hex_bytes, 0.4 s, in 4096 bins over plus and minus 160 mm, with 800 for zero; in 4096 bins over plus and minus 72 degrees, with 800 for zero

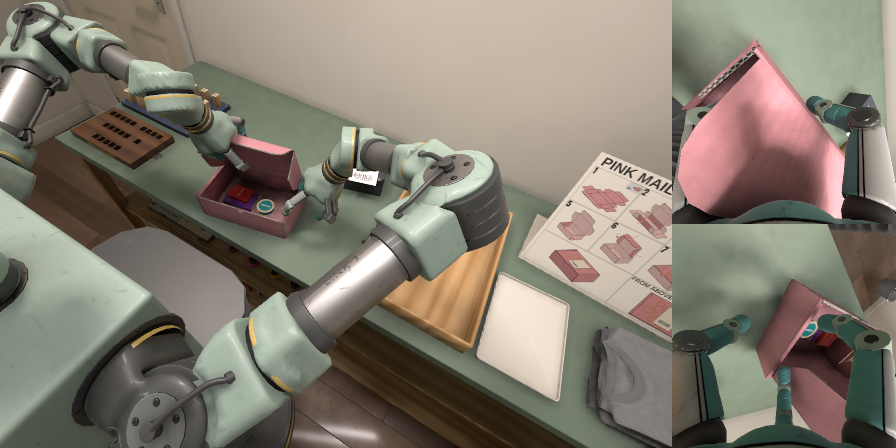R -40 593 496, -45 88 14, -83 -47 30, 85, tips 0 -50 146, 44 25 146, -44 26 146. L -204 511 578, 21 88 42, 39 -47 79, 60, tips 0 37 146, 35 -21 146, -31 -18 147. Base. Camera 680, 6 80 60, 100 -7 0

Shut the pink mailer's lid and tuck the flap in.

8047918C28008008006678008008008008008008008008008017FC7FD80080080094D800800800800800800800800800800800800
